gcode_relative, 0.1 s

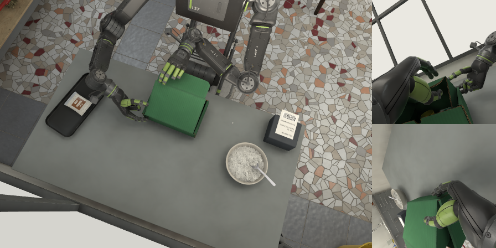R 571 -96 106, -18 98 1, 48 10 -87, 62, tips 15 15 126, 23 89 126, 7 95 125, -10 40 62, -21 40 56. L 441 -61 163, 82 -20 -54, -56 -7 -82, 34, tips 15 -23 124, 24 -71 125, 6 -73 125, -10 -40 67, -22 -40 57. Base. Camera 893 154 1134, -30 -7 -95, -34 94 4

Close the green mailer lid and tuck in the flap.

T1 G91 G1 X-1.5 Y0.7 Z-1.6 A-0.3 B-1.9 C0.8 S72.0
T1 M100 (thumb) -0.1 6.5 0.7
T1 M100 (index) -0.8 -4.5 0.3
T1 M100 (middle) -0.1 -5.4 0.2
T1 M100 (ring) 0.1 1.0 0.0
T2 G91 G1 X-4.6 Y-0.7 Z-5.1 A0.1 B1.7 C-0.2 S33.0
T2 M100 (ring) 0.0 0.4 -1.5
